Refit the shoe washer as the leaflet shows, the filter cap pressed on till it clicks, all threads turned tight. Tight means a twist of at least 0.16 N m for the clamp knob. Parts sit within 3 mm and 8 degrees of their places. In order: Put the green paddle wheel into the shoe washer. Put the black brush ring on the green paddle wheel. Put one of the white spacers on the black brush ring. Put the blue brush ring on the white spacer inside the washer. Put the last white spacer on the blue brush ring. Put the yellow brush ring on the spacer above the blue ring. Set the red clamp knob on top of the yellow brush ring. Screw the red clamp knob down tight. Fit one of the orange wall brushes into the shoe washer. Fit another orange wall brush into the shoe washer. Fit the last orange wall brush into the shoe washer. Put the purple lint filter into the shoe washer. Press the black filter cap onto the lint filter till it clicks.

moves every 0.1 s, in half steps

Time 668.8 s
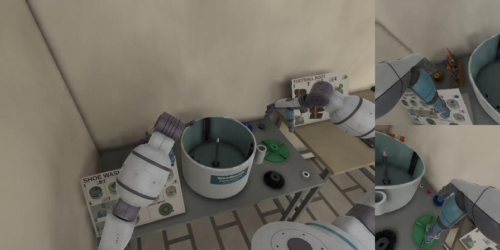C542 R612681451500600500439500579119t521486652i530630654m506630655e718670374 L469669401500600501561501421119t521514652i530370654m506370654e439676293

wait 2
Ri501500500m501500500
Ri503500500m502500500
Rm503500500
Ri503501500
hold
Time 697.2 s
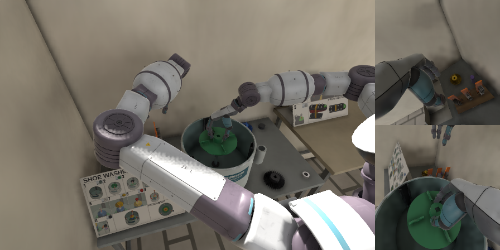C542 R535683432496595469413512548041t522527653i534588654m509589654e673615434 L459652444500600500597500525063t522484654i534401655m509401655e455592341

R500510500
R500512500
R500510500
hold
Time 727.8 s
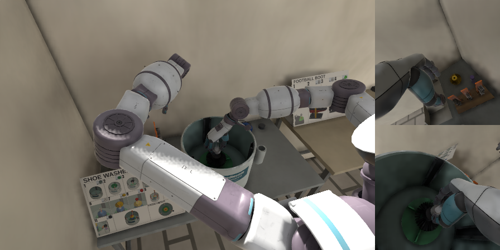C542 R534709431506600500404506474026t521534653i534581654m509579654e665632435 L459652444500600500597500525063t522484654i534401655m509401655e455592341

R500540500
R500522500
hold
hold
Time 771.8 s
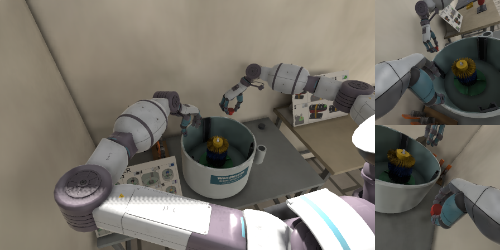C542 R560690493500600500402500481033t521531653i534583655m509585654e673631434 L497671435501600501436501423058t522481653i533403655m509403654e441609310

R468420426500480500500e501462501 L407506509500538500500
R466428419499482499500e499466501 L408508507499538501500
R463442411497482500500e496474502 L410514509497538503500
R461452406497480500500e494478500 L410518509497538503500
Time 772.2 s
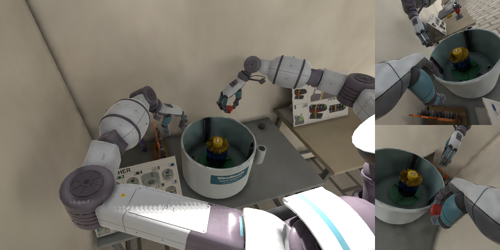C542 R553675477500600501405500469033t521531653i534583655m509585654e673624435 L478673436502600501418502443058t522481653i533403655m509403654e441612314

R459462404497480500500e489482500 L411524510499538501500
R457470400497480500500e482486502 L417536507499536501500
R457484397497480500500e479494502 L432548505500534503500
R455488395499480501500e476496502 L452556504499530504500
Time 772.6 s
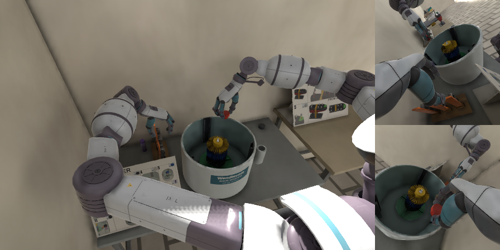C542 R545669457500600500411500455033t521531653i534583655m509585654e671620435 L461679438502600501406502466058t522481653i533403655m509403654e443616323

R457498394499480501500e473500502 L475554504499520504500
R458506398499480501500e470504502 L492542500497510503500
R464522412497482500500e468512503 L500522500
R472534430499484499500t503514497 L500508500
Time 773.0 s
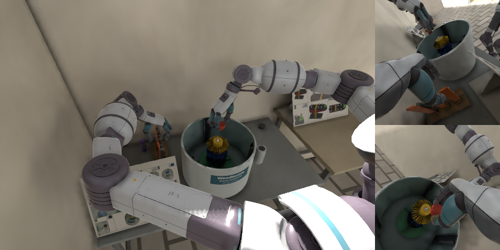C542 R536670436500600500417500444033t521531653i534583655m509585654e665621435 L458688438501600500403501475058t522481653i533403655m509403654e445619328

R486542462t503513497i498492498m499494498
R494538486499496501500t502511498i498493498m499495498
R500524500t501512497
hold
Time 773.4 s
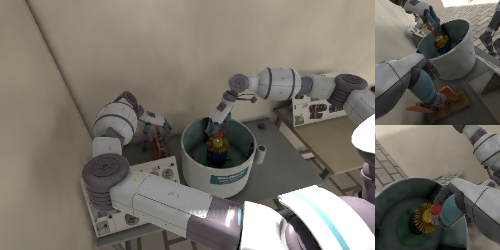C542 R534678431500600500420500440033t522530653i533583655m508584654e663625435 L458688438500600500403500475058t522481653i533403655m509403654e445619328

hold
hold
hold
hold
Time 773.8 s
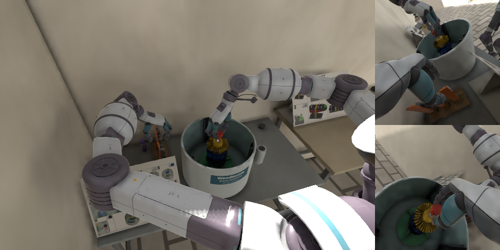C542 R534677431500600499420499440033t522530653i533583655m508584654e663625435 L458688438500600500403500475058t522481653i533403655m509403654e445619328

hold
R500502500
R499506499497500497500
R497512500
R497514500497500497500
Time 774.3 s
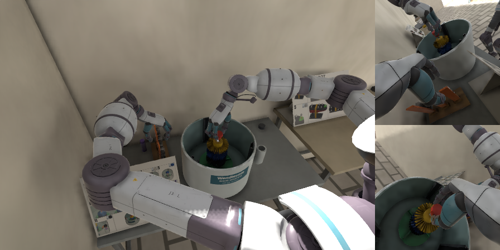C542 R534679431501600498420500440033t522530653i533583655m508584654e662626435 L458688438500600500403500475058t522481653i533403655m509403654e445619328

R500512500
R500510500
R500500500t500514497i499492498
Rt500515497m500495498
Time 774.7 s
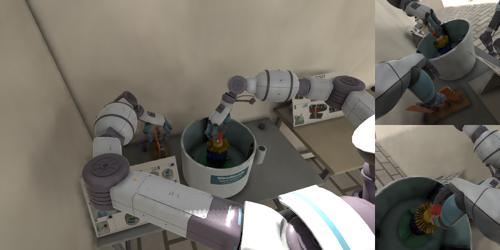C542 R534680431501600497420500440033t522530653i533583654m508584654e661627435 L458688438500600500403500475058t522481653i533403655m509403654e445619328

hold
hold
hold
hold
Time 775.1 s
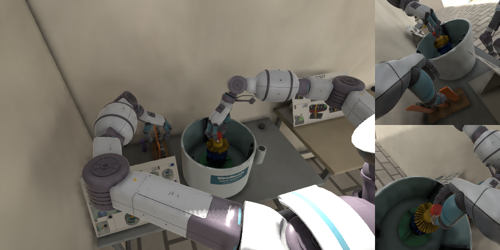C542 R534680431501600497420500440033t521531653i533583654m508584654e661627435 L458688438500600500403500475058t522481653i533403655m509403654e445619328

R501494501
R501490501
R500490500
hold
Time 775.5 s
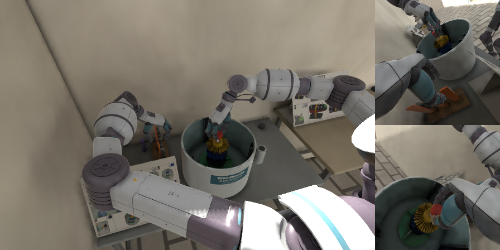C542 R534678431501600497420500440033t521531653i533583654m508584654e661626435 L458688438500600500403500475058t522481653i533403655m509403654e445619328

hold
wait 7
R503500500499500499500
R503502500497500497500
R501508501
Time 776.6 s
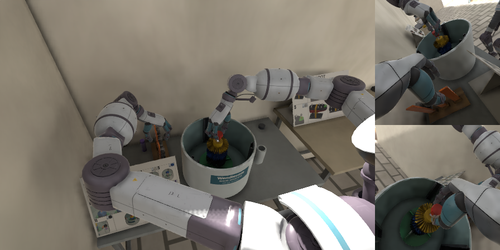C542 R535679431503600496420500440033t521531653i533583654m508584654e661626435 L458688438500600500403500475058t522481653i533403655m509403654e445619328

R499512501
R500512500
R500510500
R500512500
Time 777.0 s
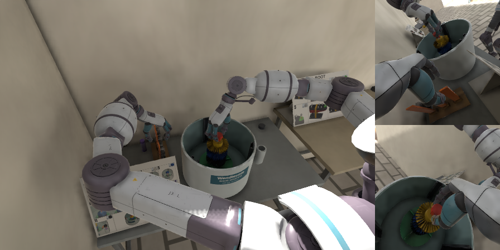C542 R534681431503600496420500440033t521531653i533583654m508584654e661628435 L458688438500600500403500475058t522481653i533403655m509403654e445619328

R500512500
R500512500
R500500500t502516497i499490498m500494499
hold
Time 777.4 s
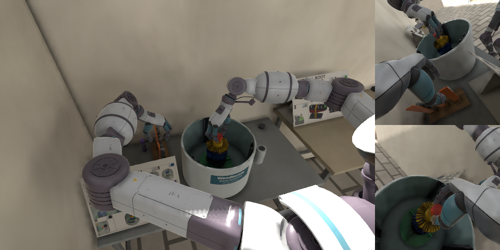C542 R535682431503600496420500440033t521531653i534583655m508584654e661629435 L458688438500600500403500475058t522481653i533403655m509403654e445619328

hold
hold
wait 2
R500500500500534500500
R501500501500568500500t502518496m500493498e552462500
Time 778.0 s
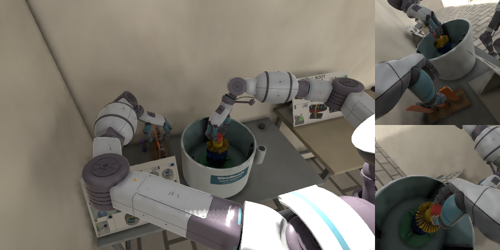C542 R534682431503600496419500441033t521530653i534583655m508584654e663628435 L458688438500600500403500475058t522481653i533403655m509403654e445619328

R501500501501580501500
R501500501501574501500
R501500501501570501500e532440495
R501500501500568503500
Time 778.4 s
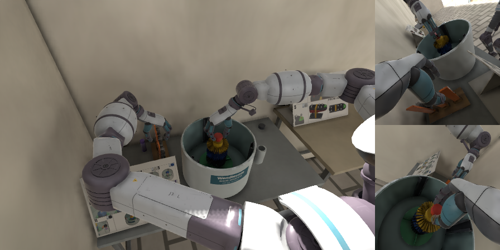C542 R534682431501600495400501497032t521531653i534583655m509584654e672617435 L458688438500600500403500475058t522481653i533403655m509403654e445619328

R501500501500566503500e514482497
R501500501501566501500e507522501
R501498501501570501500
R501498501501576501500
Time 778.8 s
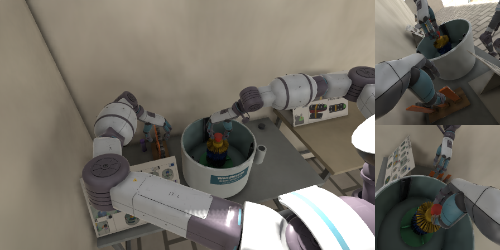C542 R535682431498600495410501543032t522531653i534583655m509584654e673617435 L458688438500600500403500475058t522481653i533403655m509403654e445619328

R500498500503580500500e462490503
R500498500503588500500
R500498500503596500500e421488503
R500498500500604500500e397490499
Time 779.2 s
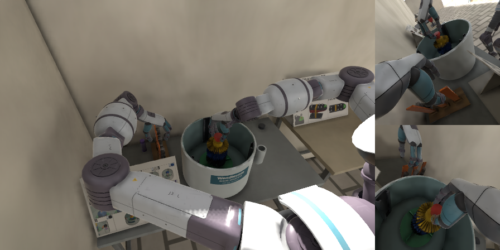C542 R535682431495600497451501587032t522531653i534583655m509584654e662616435 L458688438500600500403500475058t522481653i533403655m509403654e445619328

R499498499501610499500
R500498497501612499500e378502490
R500498497500610497500e375458479
R500498497501610496500e373408466
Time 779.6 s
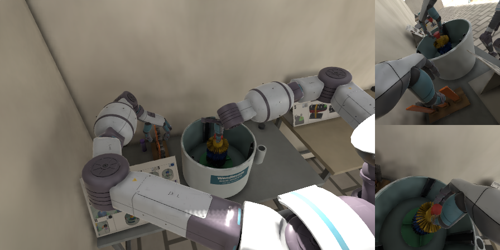C542 R534682432494600500526502596032t522531653i534583655m509584654e640614433 L458688439500600500403500475058t522481653i533403655m509403654e445619328

R500498497501610496500e377380453
R500498497500608497500e386390446 Le500502500
R501498499500604497500
R500498497500584497500e437478471 Le500496500
